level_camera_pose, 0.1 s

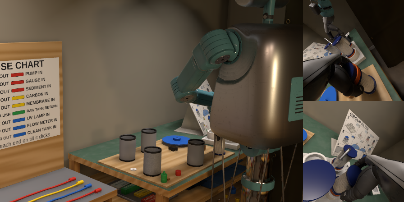R 492 503 2077, 0 100 2, -34 -2 94, 74, tips 15 2 124, 24 91 126, 7 92 125. L 356 559 1853, 0 100 0, -42 0 -91, 49, tips 15 -15 124, 24 -79 126, 7 -79 126. Base. Camera 658, 1 21 98, 100 -3 0
R623626769500600502466498594074t500500500i500500500m500500500 L589640713500600500458500409049t500500500i500500500m500500500 B500500500

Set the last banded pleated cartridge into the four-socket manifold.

Ri500501500 L589640713500600500458500409033t500487499i500504499m500505498
